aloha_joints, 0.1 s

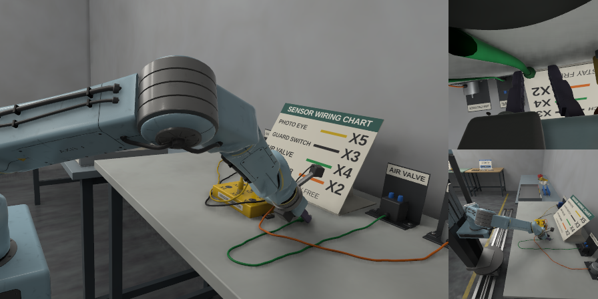R joints 54 69 58 94 63 -27 78, 726 -180 16, 74 3 -67, -5 100 -1, 31. Torso joints 523. Base. Camera 110 -685 351, 57 79 -23, 82 -57 7
[0.935, 1.204, 1.013, 1.649, 1.095, -0.470, 1.357, 0.44, 0.523, 0.000, 0.000, 0.000]

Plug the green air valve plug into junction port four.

[0.929, 1.211, 1.011, 1.639, 1.093, -0.469, 1.356, 0.44, 0.523, 0.000, 0.000, 0.000]
